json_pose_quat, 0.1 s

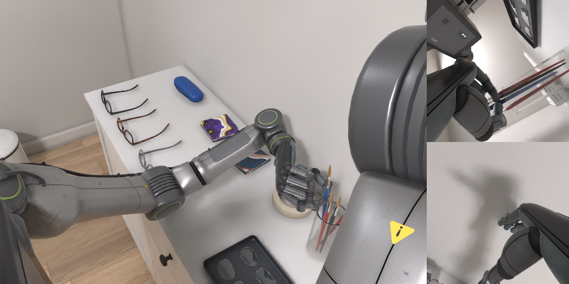R 671 48 741, 16 3 -99, 99 3 16, 114, tips 18 -13 147, 25 124 148, 5 125 149, -15 125 145, -33 123 122. L 674 121 173, 34 -94 1, 94 34 -1, 0, tips 21 -44 128, 22 -64 130, 8 -53 75, -12 -51 67, -26 -50 61. Camera 211 -169 783, 38 63 -67, 86 -51 0
{"right": {"position": [0.671, 0.048, 0.741], "rotation": [0.048, 0.693, 0.716, 0.064], "gripper": 0.114, "thumb": [0.018, -0.013, 0.147], "index": [0.025, 0.124, 0.148], "middle": [0.005, 0.125, 0.149], "ring": [-0.015, 0.125, 0.145], "little": [-0.033, 0.123, 0.122]}, "left": {"position": [0.674, 0.121, 0.173], "rotation": [0.579, 0.401, 0.579, -0.411], "gripper": 0.000, "thumb": [0.021, -0.044, 0.128], "index": [0.022, -0.064, 0.130], "middle": [0.008, -0.053, 0.075], "ring": [-0.012, -0.051, 0.067], "little": [-0.026, -0.050, 0.061]}}

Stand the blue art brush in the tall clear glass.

{"left": {"position": [0.674, 0.120, 0.170], "rotation": [0.578, 0.401, 0.580, -0.410], "thumb": [0.021, -0.047, 0.127], "index": [0.023, -0.059, 0.126]}}
